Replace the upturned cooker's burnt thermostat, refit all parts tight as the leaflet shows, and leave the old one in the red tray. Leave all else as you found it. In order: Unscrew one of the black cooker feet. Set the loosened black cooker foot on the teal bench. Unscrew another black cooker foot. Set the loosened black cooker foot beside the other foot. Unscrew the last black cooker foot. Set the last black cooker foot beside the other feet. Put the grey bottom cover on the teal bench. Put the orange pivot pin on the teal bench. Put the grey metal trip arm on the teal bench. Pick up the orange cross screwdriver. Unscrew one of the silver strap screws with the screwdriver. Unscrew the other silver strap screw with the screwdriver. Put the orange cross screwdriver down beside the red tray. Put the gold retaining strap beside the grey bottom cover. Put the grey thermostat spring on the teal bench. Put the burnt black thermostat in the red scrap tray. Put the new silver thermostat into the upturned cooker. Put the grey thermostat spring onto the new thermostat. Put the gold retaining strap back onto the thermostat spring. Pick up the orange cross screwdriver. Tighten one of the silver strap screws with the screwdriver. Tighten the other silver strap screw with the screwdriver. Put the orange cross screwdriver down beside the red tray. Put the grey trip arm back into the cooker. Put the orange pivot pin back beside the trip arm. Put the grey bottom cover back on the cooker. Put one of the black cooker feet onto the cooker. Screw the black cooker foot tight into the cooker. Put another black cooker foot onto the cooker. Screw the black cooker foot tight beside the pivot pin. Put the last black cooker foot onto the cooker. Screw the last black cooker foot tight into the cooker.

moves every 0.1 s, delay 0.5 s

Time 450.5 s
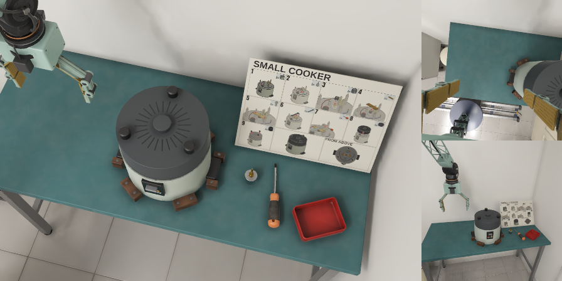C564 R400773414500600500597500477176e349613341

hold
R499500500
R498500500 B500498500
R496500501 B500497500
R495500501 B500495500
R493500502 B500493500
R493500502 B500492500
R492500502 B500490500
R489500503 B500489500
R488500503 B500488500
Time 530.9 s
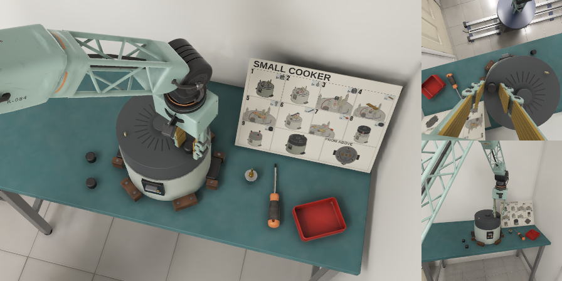C564 R487783382500600500419500558046e415625323

hold
hold
hold
hold
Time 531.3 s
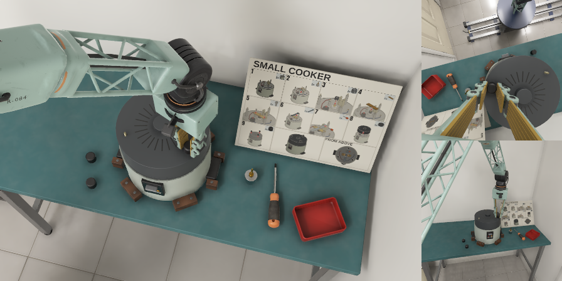C564 R487783382500600500419500558028e415625323

R500500500500483500500
R500500500500466500500
R500500500500459500500
R500500500500460500500
R500500500500460500500
R500500500500459500500
R500500500500459500500
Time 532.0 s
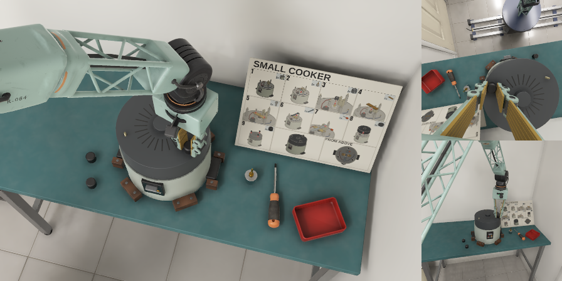C564 R487783382500600500410500544028e415625323

R500500500500460500500
R500500500500460500500
R500500500500460500500
R500500500500459500500
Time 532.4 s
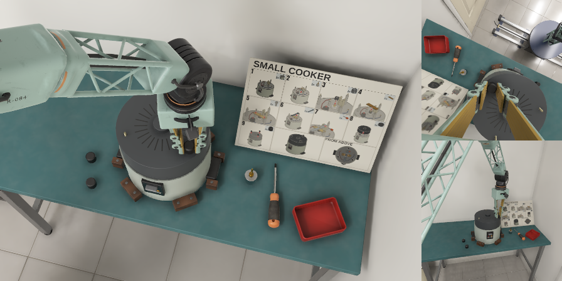C564 R487783382500600500401500485028e415625323

R501500500500459500500
R501500500500459500500
R501500500500459500500
R500500501501460500500
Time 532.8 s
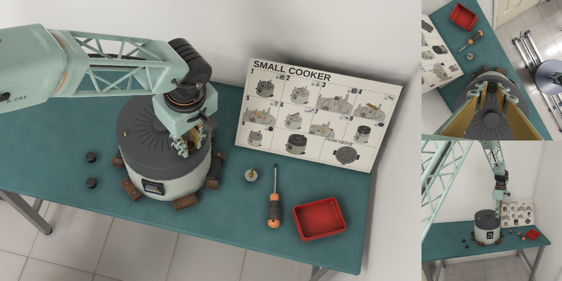C564 R487783382500600500428500431028e415625323

R500500501501460500500
R501500501500460500500
R501500500501459500500
R501500501501459500500
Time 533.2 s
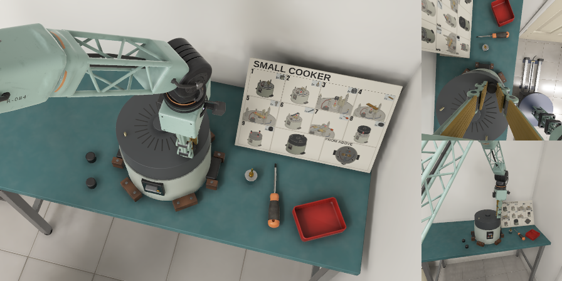C564 R487783381500600500481500402028e415625323

R500500501500459500500
R500500501501460500500
R500500501501460500500
R501500501500460500500
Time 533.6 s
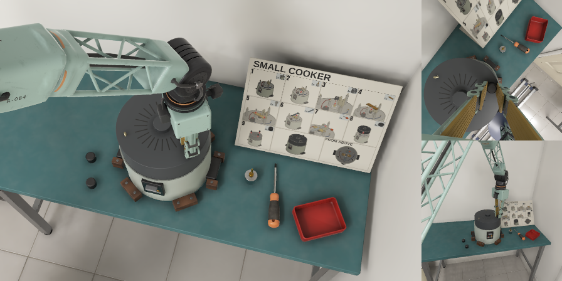C564 R487783381500600500540500408028e415625323

R500500501500459500500
R500500501500459500500
R500501501500459500500
R500501501500460501500
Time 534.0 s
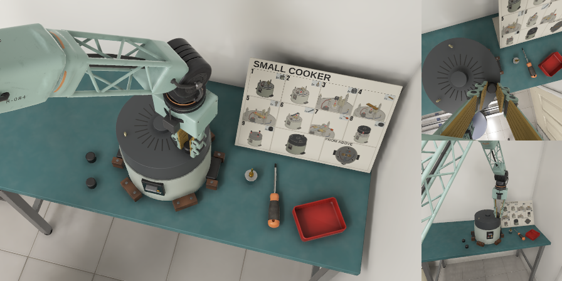C564 R487783381500600500585500447028e415625323

R500501501500460501500
R500501501500459500500
R500501501500459500500
R500501501500460500500
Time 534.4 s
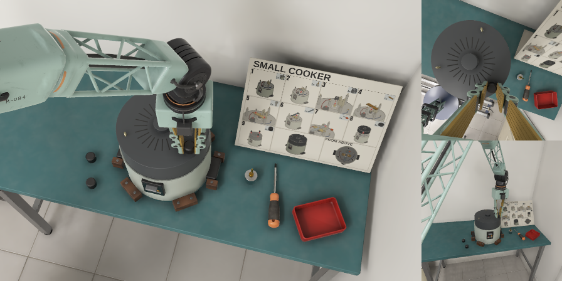C564 R487783381500600500600500506028e415625323

R500501501500460500500
R500501501500459500500
R500501501500459500500
R500501501500460500500
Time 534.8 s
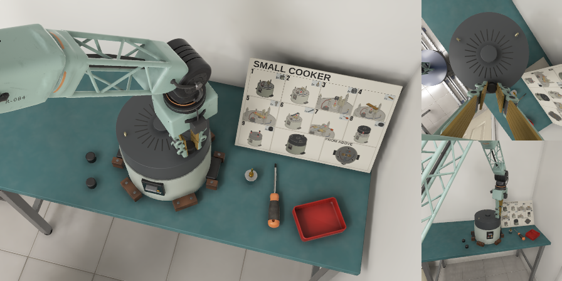C564 R487783381500600500578500562028e415625323

R500501501500460500500
R500501500500459500500
R500501500500464500511
R499501500500480500500
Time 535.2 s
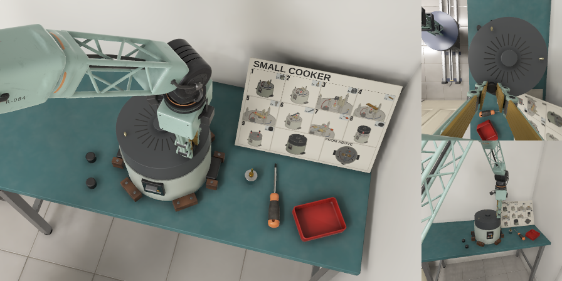C564 R487783381500600500529500596028e415625323

R499501500500494500500
R500500500
R501500500500506500500
R500500500500521500500
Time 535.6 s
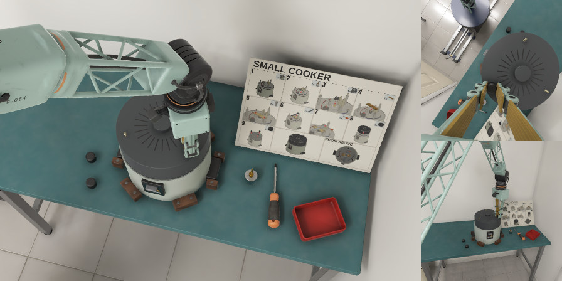C564 R487783382500600500469500595028e415625323

R500500500500535500500
R500499500500541500500
R500500500500541500500
R500500500500541500500
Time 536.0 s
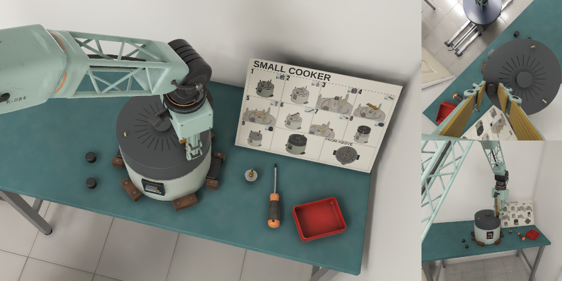C564 R487783382500600500460500591039e415625323

R500500501500541500500
R500500501500541500500
R500500500500541500500
R500500499500541501500
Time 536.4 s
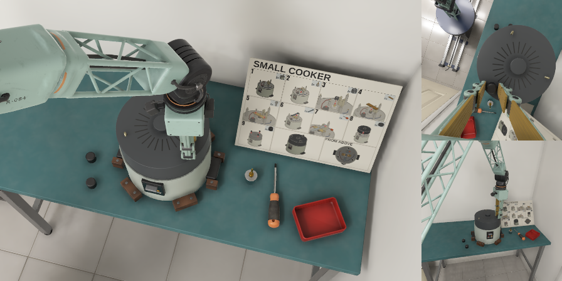C564 R487783382500600500509500600039e415625323

R500500500500542501500
R500500500500541500500
R500500500500541500500
R500500500500541500500
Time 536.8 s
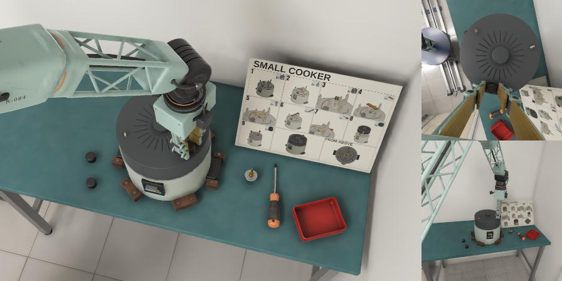C564 R487783382500600500565500576039e415625323

R500500500500541500500
R500500500500541500500
R500500500500541500500
R500501500500541501500
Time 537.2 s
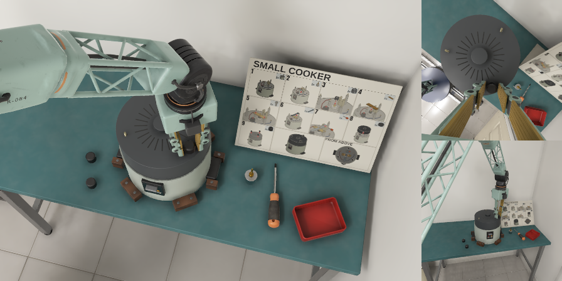C564 R487783382500600500597500524039e415625323

R500500500500541501500
R500499500500541500500
R500500500500541500500
R500500500500541500500
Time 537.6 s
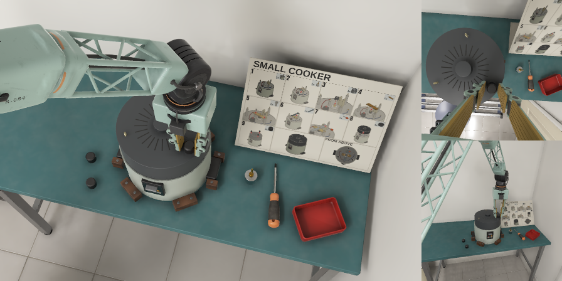C564 R487783381500600501593500464039e415625323

R500500500500541500500
R500500501500541500500
R500500500500541500500
R500500500500541500500
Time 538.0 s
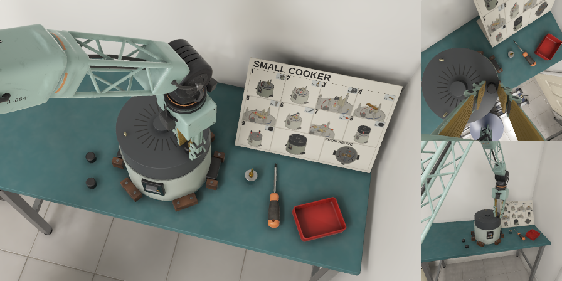C564 R487783382500600500555500416039e415625323

R500500500500541500500
R500500500500541501500
R500500500500541501500
R500500500500541500500
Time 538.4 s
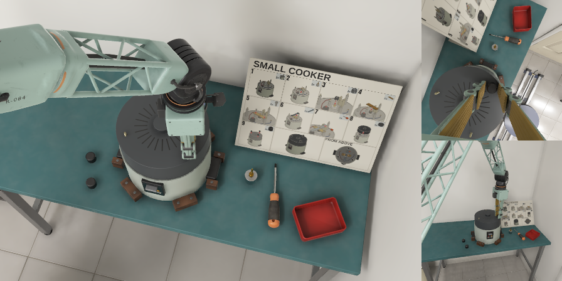C564 R487783382500600500496500400039e415625323

R500500500500532500500
R500500500500516500500
hold
hold
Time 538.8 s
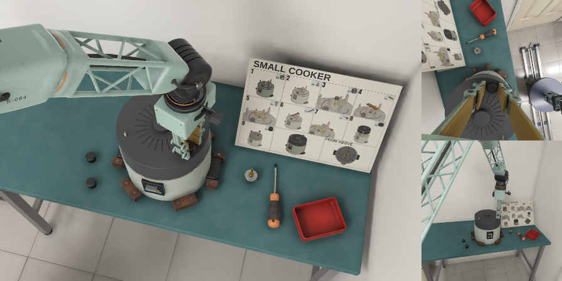C564 R487783382500600500439500421039e415625323

R500500500500499500461
hold
hold
hold
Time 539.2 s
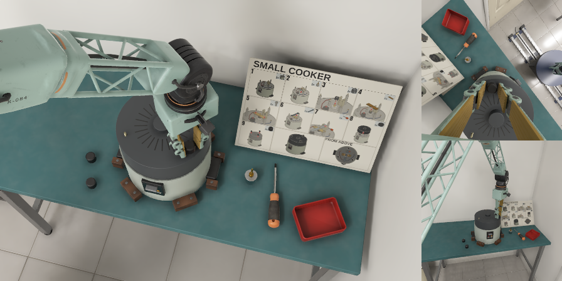C564 R487783382500600500414500449039e415625323

hold
hold
hold
hold
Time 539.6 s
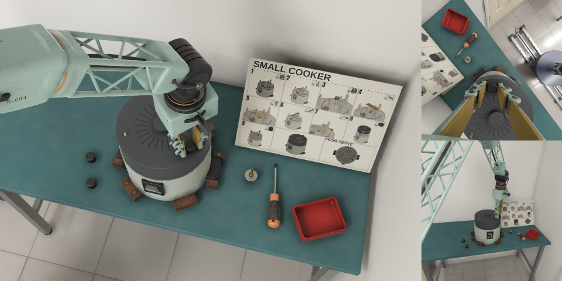C564 R487783382500600500414500448030e415625323

R500500500500483500500
R500500500500466500500
R500500500500459500500
R500500500500459500500
R500500500500459500500
R500500500500459500500
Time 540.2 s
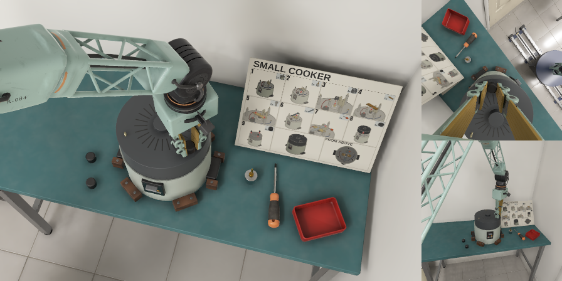C564 R487783382500600500414500448028e415625323

R500500500500458500500
R500500500500458500500
R500500500500459500500
R500500500500459500500
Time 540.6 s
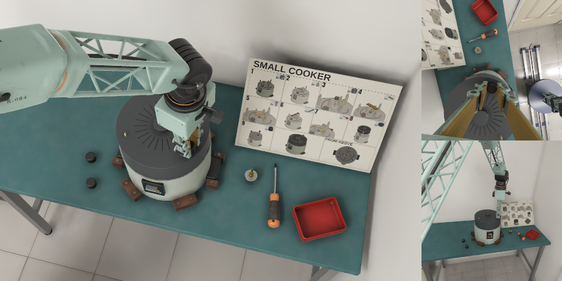C564 R487783382500600500455500411028e415625323

R500501500500459500500
R500501500501459500500
R500501501501459500500
R500501501500459500500
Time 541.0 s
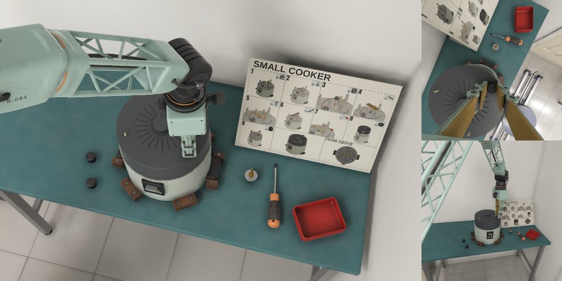C564 R487783382500600500515500401028e415625323

R500501501500459500500
R500501501500459500500
R500501501500459500500
R500501501500459500500
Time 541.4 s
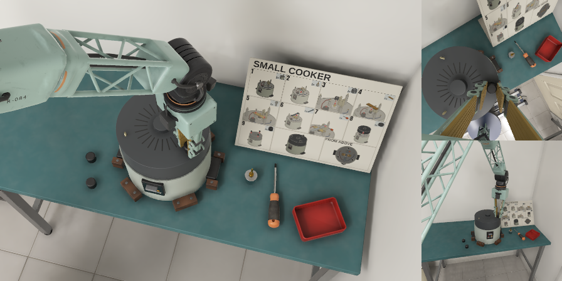C564 R487783381500600500569500428028e415625323

R500501501500458500500
R500501501500458500500
R500501501500459500500
R500501501500459500500
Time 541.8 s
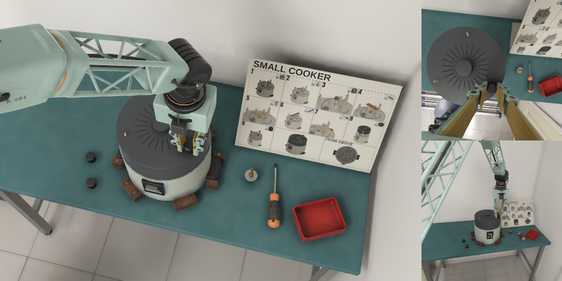C564 R487783381500600500598500481028e415625323

R500501501500459500500
R500501501500459500500
R500501501500459500500
R499501501500459500500
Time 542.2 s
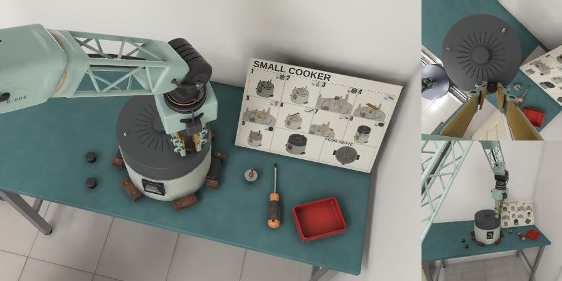C564 R487783381500600500591500542028e415625323

R499501500500459500500
R499501500500459500500
R500501500500459500500
R499501500500465500511
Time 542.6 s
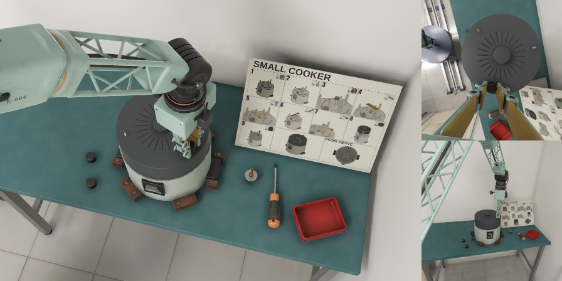C564 R487783381500600500550500587028e415625323

R499501500500481500500
hold
R500500500500500500500
R501500500500507500500
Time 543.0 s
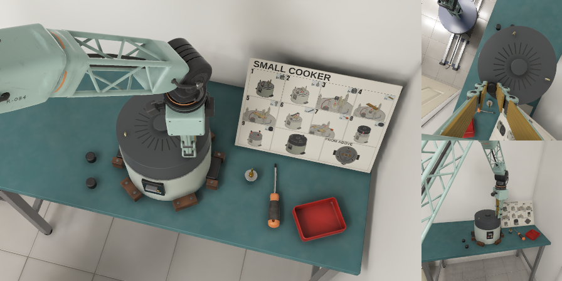C564 R487783382500600500490500600028e415625323

R501500500500522500500
R500500500500536500500
R500500500500541500500
R500500500500542500500
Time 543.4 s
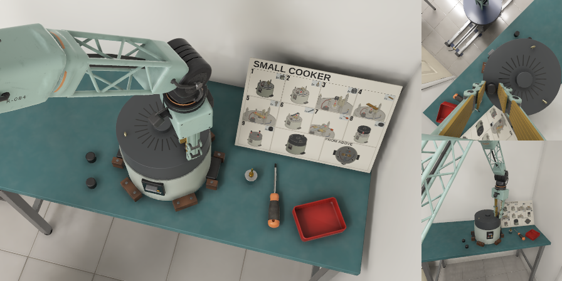C564 R487783382500600500459500591039e415625323

R500500500500541500500
R500500500500541500500
R500500500500541500500
R500500500500541500500
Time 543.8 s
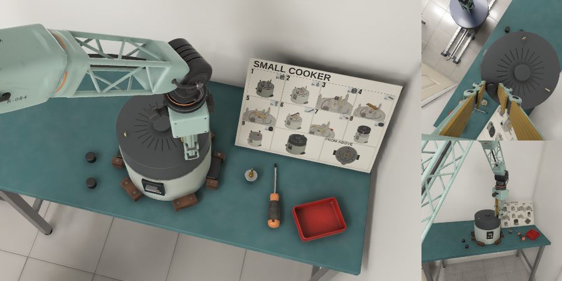C564 R487783382500600500487500599039e415625323

R500500500500541500500
R500500500500541500500
R500500500500541500500
R500500500500541500500
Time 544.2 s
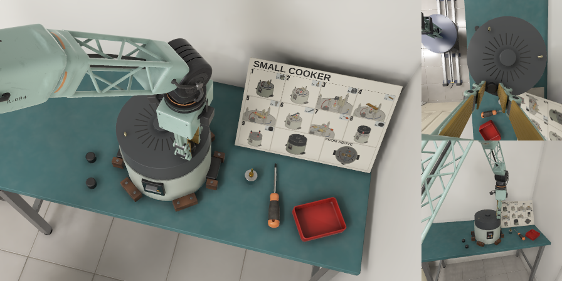C564 R487783382500600500547500588039e415625323

R500500501500541500500
R500500501500541500500
R500500500500541500500
R500500499500542500500
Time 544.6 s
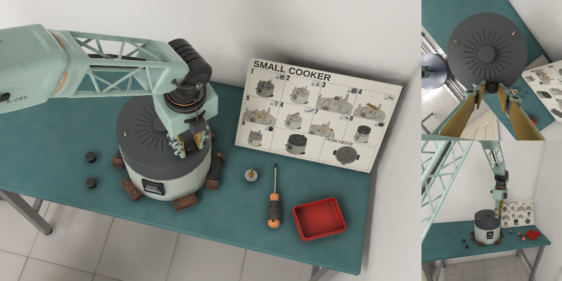C564 R487783382500600500589500545039e415625323

R500500500500542500500
R500500500500541500500
R500500500500541500500
R500500500500541500500
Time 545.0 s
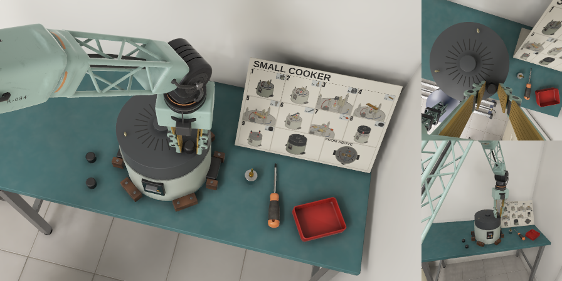C564 R487783382500600500599500485039e415625323

R500500500500541500500
R500500500500541500500
R500500500500541500500
R500500500500541500500
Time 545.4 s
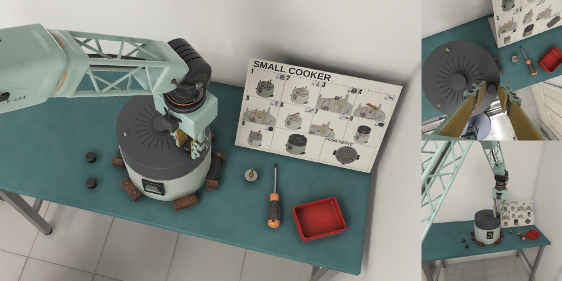C564 R487783382500600500571500430039e415625323

R500500500500541500500
R500500500501541500500
R500500500501541500500
R500500500500541500500
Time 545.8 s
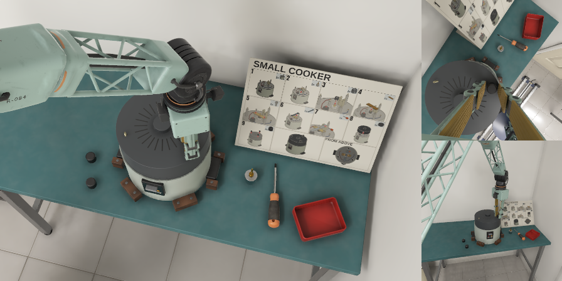C564 R487783382500600500518500402039e415625323

R500500501500541501500
R500500500500530500500
R500500499500514500500
hold
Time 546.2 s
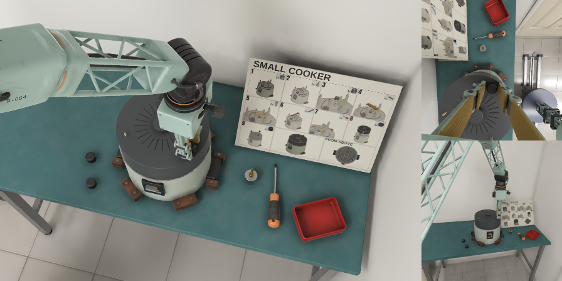C564 R487783382500600500457500410039e415625323

R500500500500499500461
R500500500500499500500
hold
hold
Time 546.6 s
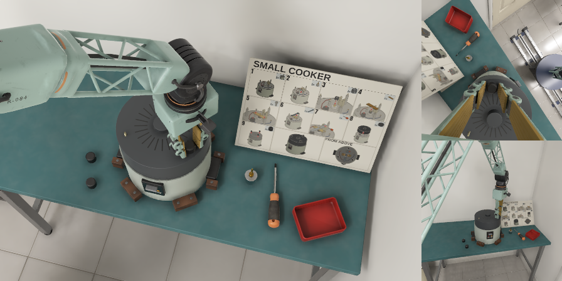C564 R487783382500600500416500446039e415625323

hold
hold
hold
R500500500500489500500
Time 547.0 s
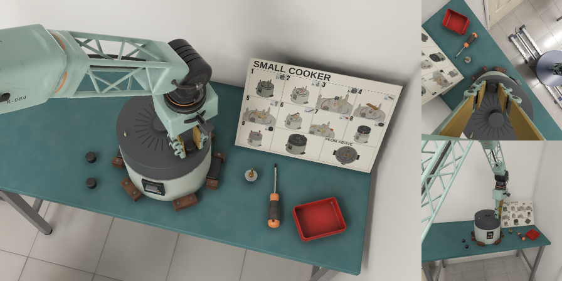C564 R487783382500600500414500448034e415625323

R500500500500473500500
R500500500500462500500
R500500500500459500500
R500500500500459500500
R500500500500459500500
